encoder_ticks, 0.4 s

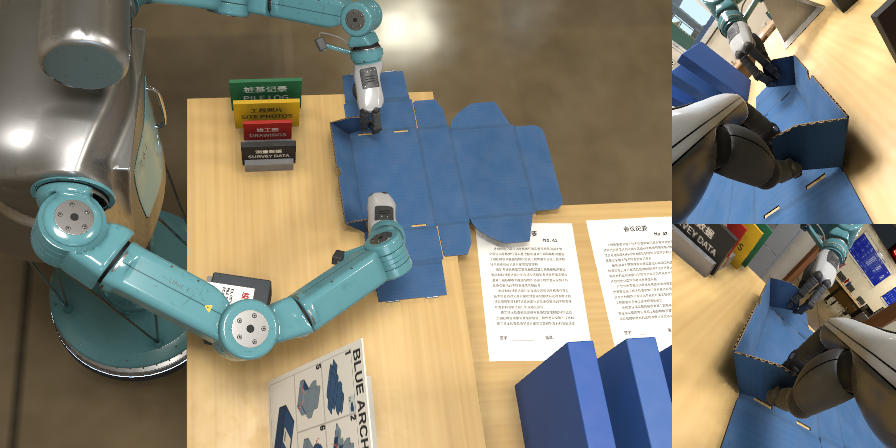R joints 76 29 -77 68 111 -55 -65, 571 -77 54, 6 17 -98, 6 98 18, 0, tips 14 37 124, 22 49 125, 4 51 124. L joints 50 29 -32 80 80 -74 -58, 559 151 51, 9 -16 -98, -20 96 -18, 0, tips 15 -40 125, 22 -51 126, 4 -56 125. Torso joints 270. Base. Camera 400 -711 1453, 6 41 -91, 100 -1 6
2913,2375,1176,2818,3311,1425,1314,0,14,37,124,22,49,125,4,51,124,2618,2378,1681,2953,2958,1208,1392,0,15,-40,125,22,-51,126,4,-56,125,270,0,0,2048

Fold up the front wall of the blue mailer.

2903,2476,1115,3037,3238,1537,1481,0,16,52,119,21,41,121,4,47,123,2570,2415,1689,3039,2979,1192,1399,0,17,-56,119,21,-41,122,4,-52,124,270,0,0,2048
